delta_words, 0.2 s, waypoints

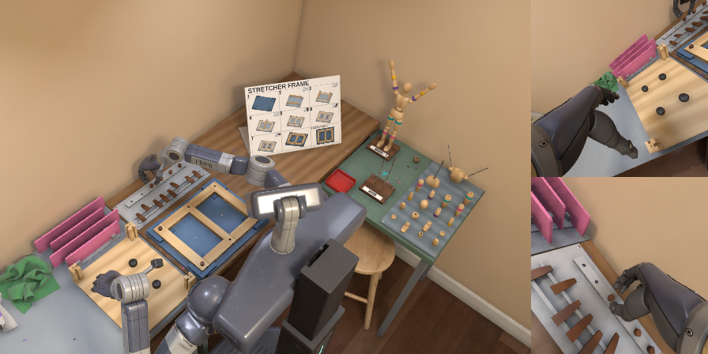R -307 1527 1264, 0 100 0, -95 0 31, 24, tips 15 27 124, 24 66 126, 7 66 125, -10 40 66, -21 39 59. L -304 1368 698, 0 100 0, 76 0 -64, 96, tips 15 12 123, 21 -106 124, 4 -106 125, -13 -107 122, -28 -104 102. Base. Camera 1571, 7 76 65, 100 -9 0

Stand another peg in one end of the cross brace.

R left 1 down 2 near 1 open 1t500500500i500500500r500500500l500500500 L right 0 B500500500
